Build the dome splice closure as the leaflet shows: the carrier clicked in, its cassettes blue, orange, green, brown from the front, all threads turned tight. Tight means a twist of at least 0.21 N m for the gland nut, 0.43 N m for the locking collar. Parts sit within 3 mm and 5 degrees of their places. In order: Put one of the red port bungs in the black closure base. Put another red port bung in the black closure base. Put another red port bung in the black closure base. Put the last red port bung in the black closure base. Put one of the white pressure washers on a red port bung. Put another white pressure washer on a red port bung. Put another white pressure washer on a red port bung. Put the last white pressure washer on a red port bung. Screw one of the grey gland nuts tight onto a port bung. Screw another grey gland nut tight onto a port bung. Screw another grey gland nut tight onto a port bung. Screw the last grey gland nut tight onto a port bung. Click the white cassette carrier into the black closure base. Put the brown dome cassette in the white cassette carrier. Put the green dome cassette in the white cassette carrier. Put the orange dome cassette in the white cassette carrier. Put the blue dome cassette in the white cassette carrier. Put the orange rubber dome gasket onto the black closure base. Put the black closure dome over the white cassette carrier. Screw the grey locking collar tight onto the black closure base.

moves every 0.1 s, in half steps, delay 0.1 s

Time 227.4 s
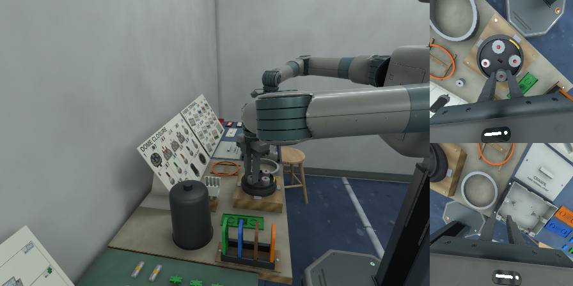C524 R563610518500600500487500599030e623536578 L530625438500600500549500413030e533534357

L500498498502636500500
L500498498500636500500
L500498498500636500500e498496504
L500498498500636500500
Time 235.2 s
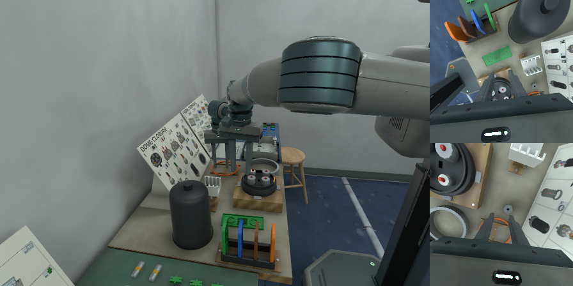C524 R500632472501600500400501503042e568548521 L517602414501600500406501534040e538512335

R490530493500484504500 L481484462500402502500e510486477
L481484462500402502500e512482477
R500502502 L483484463500402502500
L483486463500402500500
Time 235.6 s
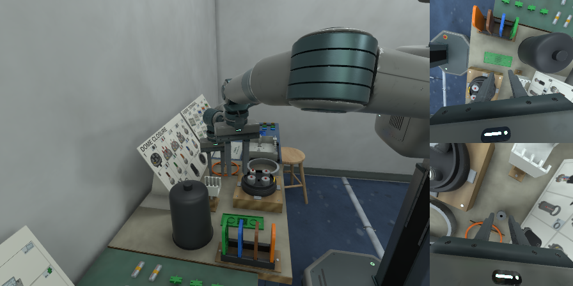C524 R496638469500600500401500490042e566552515 L513599407500600500404500470040e541509329

L481488460500402500500
L479490460500402500500
L479490460500400500500e509490483
L481490460500400500500e509488485
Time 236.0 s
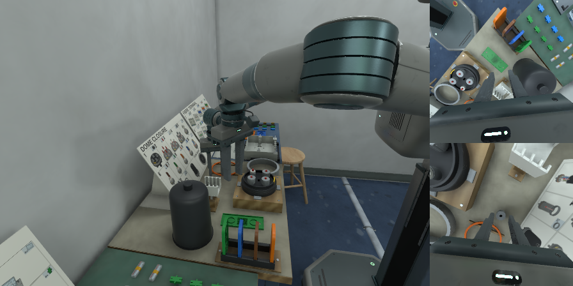C524 R496638469500600500401500490042e566552515 L510597401500600500430500428040e543507326

L481490462500402500500e509486487
L481490462500402500500
L479494460498402500500
L479494460498402500500
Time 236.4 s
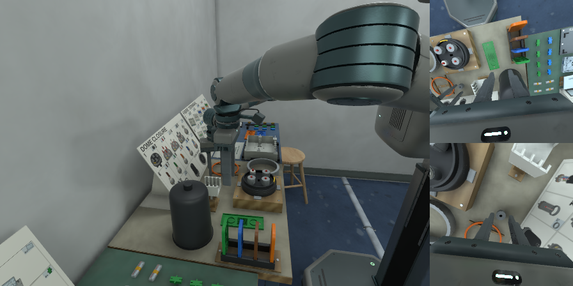C524 R496638469500600500401500490042e566552516 L506596395500600501481501402040e545505322

L481496460498402500500
L481496460500402500500
L481498460500400502500e507492490
L479502460500400502500e507492492
